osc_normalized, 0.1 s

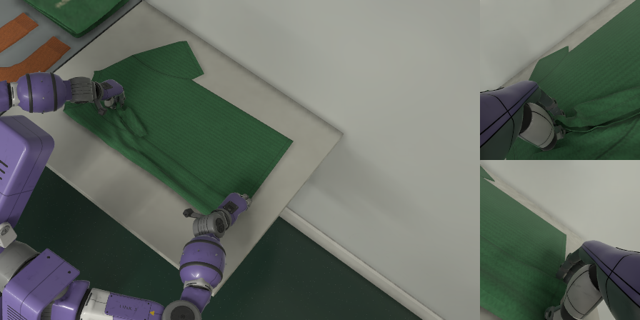R 628 -377 827, 26 -1 -97, 96 -6 26, 47, tips 15 16 124, 21 77 125, 4 77 125, -13 78 122. L 713 144 824, 4 -1 -100, -100 6 -4, 0, tips 15 -49 120, 23 -59 125, 4 -53 123, -12 -53 122. Base. Camera -120 -674 2507, 47 19 -86, 55 -83 11

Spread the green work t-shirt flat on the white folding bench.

[0.000, 0.000, 0.000, 0.000, 0.000, 0.000, 0.00, 0.000, 0.000, 0.000, 0.000, 0.000, 0.000, 0.000, 0.000, 0.000, 0.000, 0.000, 0.000, -0.002, -0.004, 0.044, 0.000, 0.000, 0.000, 1.00, 0.000, 0.000, 0.000, 0.000, 0.000, 0.000, 0.000, 0.000, 0.000, 0.000, 0.000, 0.000, 0.000, 0.000, 0.000]
